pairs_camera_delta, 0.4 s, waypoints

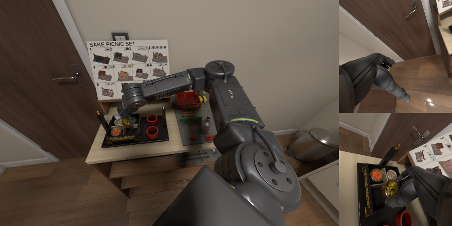R -200 38 538, 0 73 68, -79 -42 45, 31, tips 13 10 104, 12 68 105, 5 37 53, -9 35 47, -18 35 43. L -506 147 86, 0 74 68, 67 50 -54, 81, tips 13 10 103, 18 -89 104, 3 -90 105, -11 -90 102, -24 -88 86. Base. Head -42 43. Camera 1330, 0 -74 -68

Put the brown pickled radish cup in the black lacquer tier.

R: position x=+1 y=+17 z=+10 rotation rx=-0.2 ry=-0.4 rz=-0.3 grip=-15 thumb thumb_x=+0 thumb_y=+17 thumb_z=-2 index index_x=+1 index_y=-16 index_z=-2 middle middle_x=+0 middle_y=+0 middle_z=+0 ring ring_x=+1 ring_y=-1 ring_z=+1 little little_x=+0 little_y=-1 little_z=+1 | L: position x=+0 y=-1 z=+0 | base forward=+0 left=+0 turn_left=+0.0 | head pan=+0.1 tilt=+0.0
